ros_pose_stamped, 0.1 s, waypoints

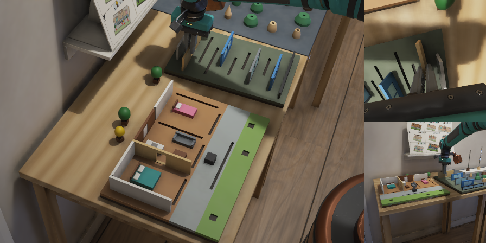R 735 -358 821, 0 0 -100, 96 -27 0, 5. Camera 702 810 1830, 2 -66 -75, -99 -9 5
pose: {position: {x: 0.7348, y: -0.3575, z: 0.8205}, orientation: {x: 0.796, y: 0.606, z: -0.001, w: 0.002}}
gripper: {position: 0.0053}

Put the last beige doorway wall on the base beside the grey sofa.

pose: {position: {x: 0.7348, y: -0.3575, z: 0.8305}, orientation: {x: 0.796, y: 0.606, z: -0.002, w: -0.002}}
gripper: {position: 0.0002}
